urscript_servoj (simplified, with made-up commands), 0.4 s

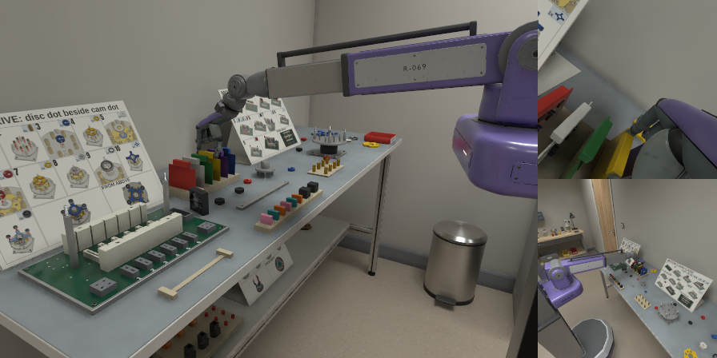R joints 12 81 187 3 -44 -1, 811 -134 106, 1 5 -100, 98 -20 0, 25, tips 15 18 122, 16 84 123, 7 32 74, -8 29 67, -17 31 58. Torso joints 704. Base. Camera 284 866 394, 30 -90 -32, -95 -32 2
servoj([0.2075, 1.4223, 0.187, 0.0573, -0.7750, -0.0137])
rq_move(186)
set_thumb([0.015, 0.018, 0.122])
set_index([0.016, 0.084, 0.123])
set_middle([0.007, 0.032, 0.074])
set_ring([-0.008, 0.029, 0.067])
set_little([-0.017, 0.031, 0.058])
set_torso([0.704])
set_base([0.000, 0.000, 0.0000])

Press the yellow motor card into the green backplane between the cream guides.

servoj([0.2021, 1.5345, 0.179, 0.0477, -0.8838, 0.0009])
rq_move(227)
set_thumb([0.016, 0.035, 0.118])
set_index([0.016, 0.072, 0.124])
set_middle([0.007, 0.033, 0.070])
set_ring([-0.008, 0.029, 0.063])
set_little([-0.016, 0.031, 0.057])
set_base([0.000, 0.000, 0.0001])
